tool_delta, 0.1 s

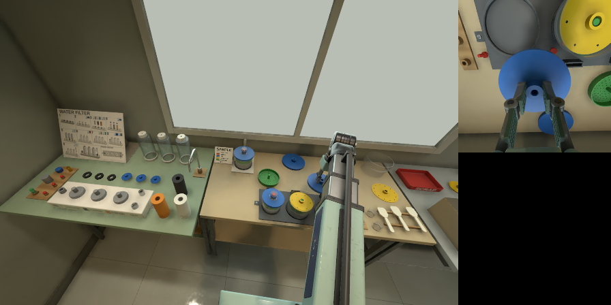R 435 664 536, 1 100 0, -99 1 13, 25. Base. Camera 801, 0 67 74, 100 0 0

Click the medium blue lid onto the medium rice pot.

R550553498500500500487 B500500500
